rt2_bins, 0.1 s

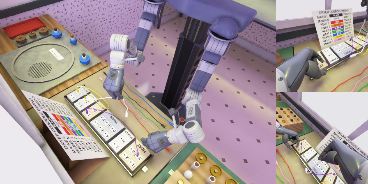R 572 68 273, -7 20 -98, 93 38 1, 0, tips 7 46 124, 19 41 122, 6 46 63, -10 43 56, -22 42 51. L 559 238 123, -11 -56 -82, -98 19 0, 12, tips 15 -29 124, 16 -67 126, 6 -44 74, -10 -40 66, -21 -39 60. Base. Camera 883 436 920, -47 -41 -78, -71 70 7

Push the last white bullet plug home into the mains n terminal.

0 128 126 127 128 128 128 255 128 128 128 128 128 128 128 128 128 128 128 128 128 128 128 128 128 128 128 128 128 223 128 128 128 128 128 128 128 128 128 128 128 128 128 128 128 128 128 128
